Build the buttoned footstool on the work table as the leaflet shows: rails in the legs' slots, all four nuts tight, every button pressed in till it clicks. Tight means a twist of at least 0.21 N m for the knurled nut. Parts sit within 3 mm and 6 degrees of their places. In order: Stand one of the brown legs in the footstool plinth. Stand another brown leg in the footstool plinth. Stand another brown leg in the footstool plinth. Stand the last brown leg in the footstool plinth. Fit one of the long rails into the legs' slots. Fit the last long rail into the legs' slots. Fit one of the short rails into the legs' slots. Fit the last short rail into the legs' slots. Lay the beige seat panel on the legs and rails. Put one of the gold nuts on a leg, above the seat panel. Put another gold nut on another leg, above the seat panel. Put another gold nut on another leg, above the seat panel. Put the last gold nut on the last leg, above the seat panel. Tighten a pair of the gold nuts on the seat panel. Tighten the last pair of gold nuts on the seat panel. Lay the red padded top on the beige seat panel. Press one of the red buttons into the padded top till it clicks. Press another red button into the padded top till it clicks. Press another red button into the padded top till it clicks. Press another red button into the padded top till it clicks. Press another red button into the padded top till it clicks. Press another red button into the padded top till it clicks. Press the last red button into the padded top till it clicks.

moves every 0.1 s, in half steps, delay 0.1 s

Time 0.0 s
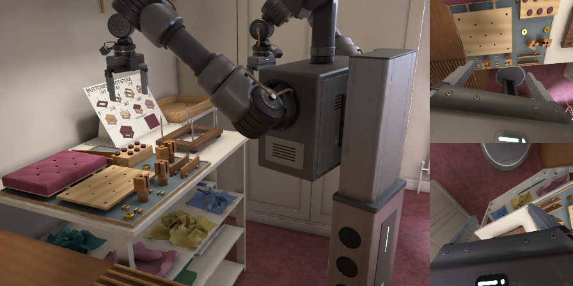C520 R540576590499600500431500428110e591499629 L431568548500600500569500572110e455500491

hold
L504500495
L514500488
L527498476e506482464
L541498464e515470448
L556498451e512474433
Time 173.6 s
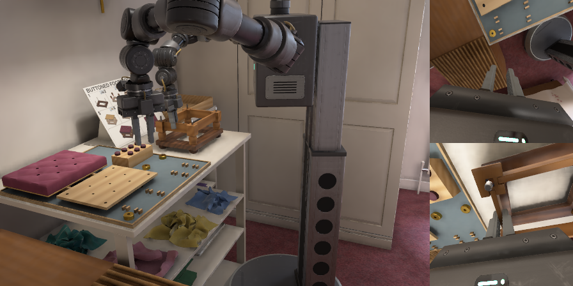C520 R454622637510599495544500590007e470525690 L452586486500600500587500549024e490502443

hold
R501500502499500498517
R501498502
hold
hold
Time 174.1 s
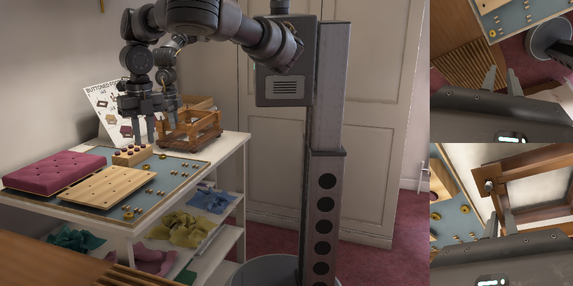C520 R454622637511599495545500590024e470525690 L452586487500600500587500549024e490502443

hold
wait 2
R500490500500500500540 L494506502501504502540
R500478500500500500540 L483514504501508502540
R499460496501502502540e503466500 L473524507503514500540
R496446491501506502540e503458498 L461534510503520500540
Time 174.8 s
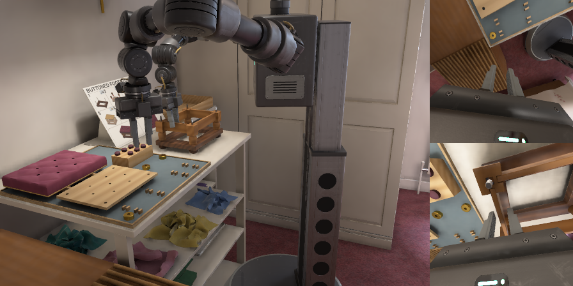C520 R455619637511599495545500589034e470524690 L449588487500600501589500546024e489502443

R491438477500514500540e500458490 L449544514503526500540
R488440462500524500540e495464479 L440552515504530499540
R481450445503536500540e485472462 L434558517504534499540
R475466427503546500500e478484445 L431560517504536502540e449536539
R471488413501556502500e472502432 L431560517504536502540e452548536
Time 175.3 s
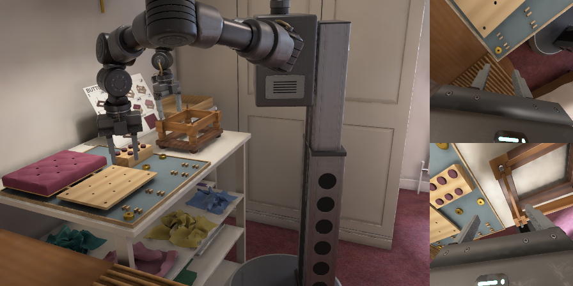C520 R451604625508599494567499575110e468513682 L433603492501600504598498518063e475509453

R468504405501562502500e469516424 L432560518506536501540e453546541
R467518401500564500500e470528419 L432560518506536501533e453540548
R467526401498562501500e473534416 L429560518504536502500e454546552
R468532403498562501500e477538418 L431560520504536502500e456554556
R468534405498562501500e483540417 L433560520506534501500e455550564
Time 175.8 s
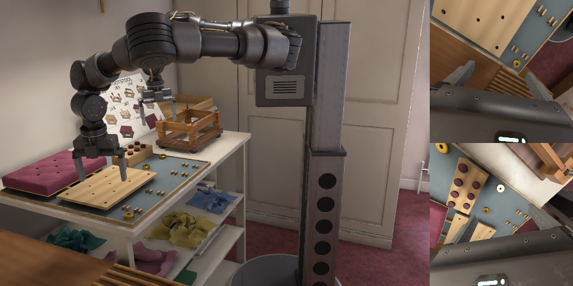C520 R443607602503600491595500532110e461518665 L416617496503600508599498488110e465519463

R468536405498562501500e487542412 L437560518506534501500
R468536405497562502500e492544413 L442556514504532502500
R471542413497558502500e498544413 L452550512502524503500e476556563
R475550422498552501500 L464542511502518503500
R479558436498540501500 L476530507501512502500
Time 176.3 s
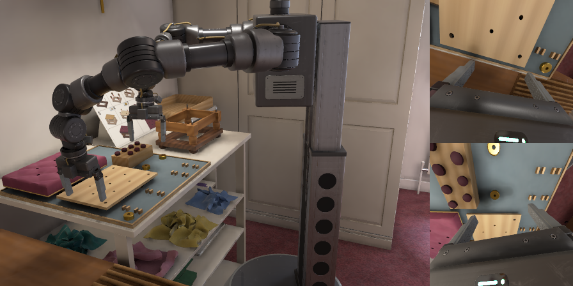C520 R434619576498599489596499473110e459532637 L401633500505599511592500460110e454536485

R484564453498530501500 L485518503501508502500
R489564474500520503500 L494508502
R494556487500510503500
R497542495498504501500
R500526500
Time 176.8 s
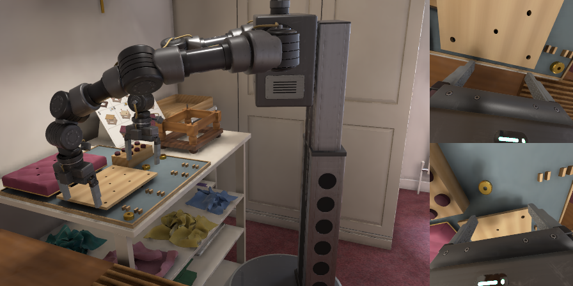C520 R431634569495599489590500457110e461544627 L399636500505599511590500457110e453539488

R500512500
hold
hold
hold
hold
R498514501 L498516501
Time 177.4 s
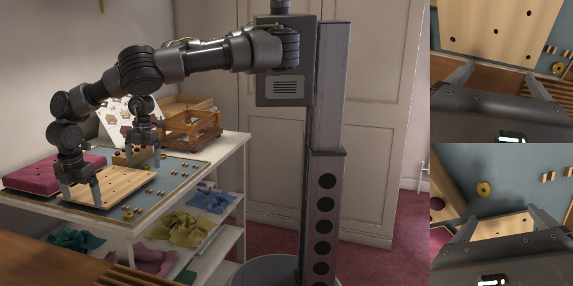C520 R431636569495599489590500457110e461545626 L399636500505599511590501457110e453539488

R496528501 L498530501
R496534498 L500534503499500498500
R497528495 L501528504
R498516494 L503516508
R497504492 L504504509
